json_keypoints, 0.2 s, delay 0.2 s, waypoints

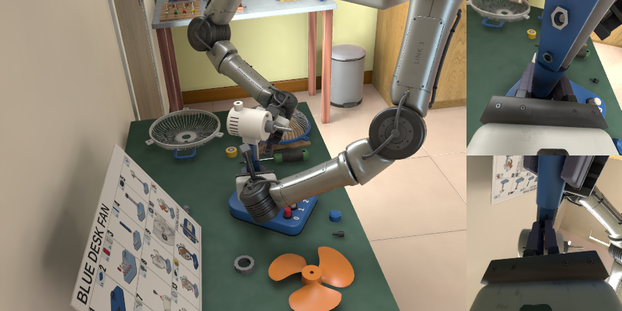R 299 -38 184, 89 45 -1, -43 85 -31, 7. L 321 -29 93, -52 -81 -26, -84 54 0, 34. Base. Camera 898 770 812, -45 -70 -55, -80 59 -9
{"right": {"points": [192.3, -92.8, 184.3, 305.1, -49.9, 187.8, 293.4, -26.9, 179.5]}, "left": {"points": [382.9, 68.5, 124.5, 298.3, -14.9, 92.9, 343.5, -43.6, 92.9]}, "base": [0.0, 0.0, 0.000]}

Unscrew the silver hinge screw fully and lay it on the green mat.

{"right": {"points": [193.0, -93.4, 184.6, 301.7, -42.4, 193.9, 298.3, -35.6, 175.1]}, "left": {"points": [382.9, 69.3, 124.1, 312.5, -23.3, 93.0, 329.4, -34.0, 93.1]}, "base": [-0.3, -0.5, 0.000]}
